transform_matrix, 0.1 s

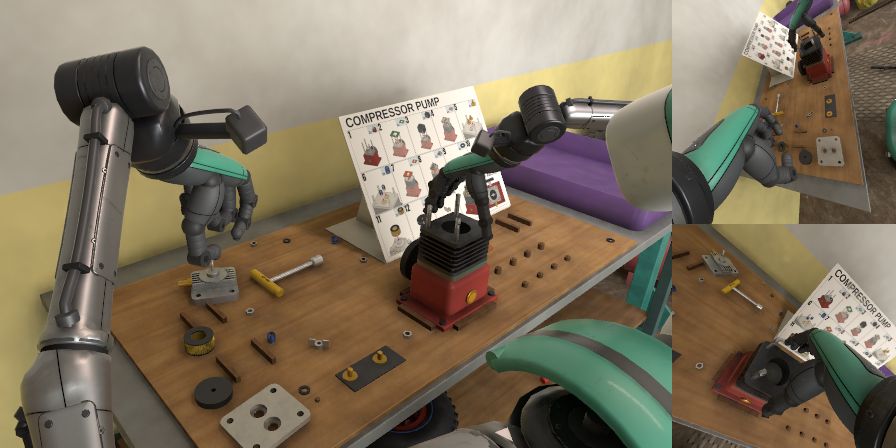R 524 -74 174, 0 2 -100, 98 19 0, 96, tips 15 -12 123, 21 106 124, 4 106 126, -13 107 122, -28 104 102. L 417 348 284, 0 0 -100, -65 76 0, 18, tips 17 -24 106, 17 -70 107, 7 -43 74, -10 -41 66, -22 -39 60. Base. Camera -82 492 578, 78 -43 -46, -48 -87 1
right matrix: -0.193 0.981 -0.005 0.524 0.981 0.193 0.018 -0.074 0.019 -0.001 -1.000 0.174; gripper: 0.096; thumb: 0.015 -0.012 0.123; index: 0.021 0.106 0.124; middle: 0.004 0.106 0.126; ring: -0.013 0.107 0.122; little: -0.028 0.104 0.102
left matrix: -0.761 -0.648 0.002 0.417 -0.648 0.761 0.004 0.348 -0.004 0.002 -1.000 0.284; gripper: 0.018; thumb: 0.017 -0.024 0.106; index: 0.017 -0.070 0.107; middle: 0.007 -0.043 0.074; ring: -0.010 -0.041 0.066; little: -0.022 -0.039 0.060
base: 0.000 0.000 0.000

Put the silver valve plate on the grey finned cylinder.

right matrix: -0.193 0.981 -0.005 0.524 0.981 0.193 0.017 -0.073 0.017 -0.001 -1.000 0.207; middle: 0.004 0.107 0.125
left gripper: 0.019; thumb: 0.016 -0.024 0.106; index: 0.017 -0.071 0.107; little: -0.021 -0.039 0.059
